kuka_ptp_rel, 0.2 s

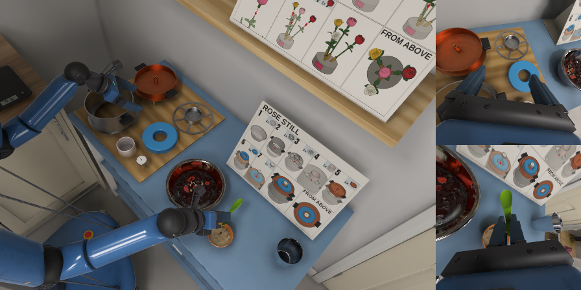R joints 5 1 100 6 -52 118, 609 -245 116, 76 1 -65, 54 -57 62, 13. L joints 16 -11 129 15 -76 160, 488 273 188, 69 -7 -72, -10 -100 0, 94. Torso joints 754. Base. Camera 389 -522 1050, 28 47 -83, 90 -42 6

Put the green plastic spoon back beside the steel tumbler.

R: PTP_REL {A1 4.33, A2 2.56, A3 -4.91, A4 8.14, A5 0.73, A6 -0.69}
R: GRIP(0.0)
